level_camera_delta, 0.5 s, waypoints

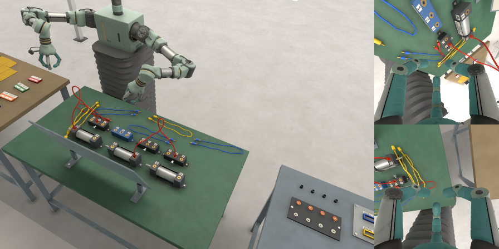R -778 932 1349, -2 97 -23, -30 22 93, 28, tips 0 -22 133, 19 11 133, -19 11 132. L -290 993 1165, -54 84 7, -52 -27 -81, 41, tips 0 28 146, 25 -14 147, -25 -15 146. Base. Camera 1234, 4 71 70, 100 -6 0

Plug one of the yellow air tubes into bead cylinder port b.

R592591414524500497500t500500500i500500500m500500500 L501500500500500500499t500500500i500500500m500500500 B500500500
